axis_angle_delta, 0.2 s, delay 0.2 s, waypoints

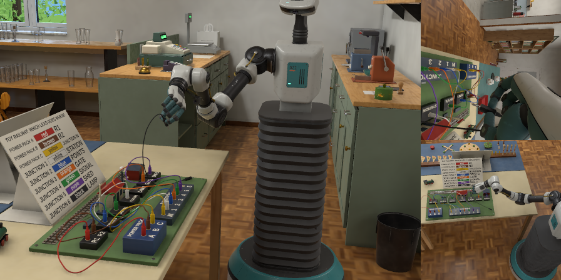R 661 -431 1027, 52 -51 -68, 74 66 7, 0, tips 19 35 106, 20 56 108, 6 45 62, -10 43 56, -22 42 51. Base. Camera 2238 28 1416, -95 -18 -26, -19 98 2

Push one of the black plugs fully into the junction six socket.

position: 3.2 1.2 -8.2; rotation: -0.83 -0.41 -0.39 13.9; gripper: 0.0; thumb: 0.2 1.7 -0.9; index: 0.2 -1.6 -1.0; middle: 0.0 0.0 0.1; ring: 0.0 0.0 0.0; little: 0.1 -0.1 0.1
base: 0.0 0.0 0.0
